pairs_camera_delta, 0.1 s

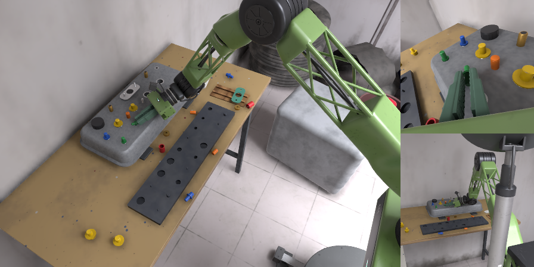R -233 -41 1110, -80 60 -3, -51 -66 54, 10. Camera 933, 0 -63 -77

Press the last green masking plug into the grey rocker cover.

position x=+0 y=-16 z=-9 rotation rx=+1.7 ry=+0.8 rz=-0.6 grip=-10
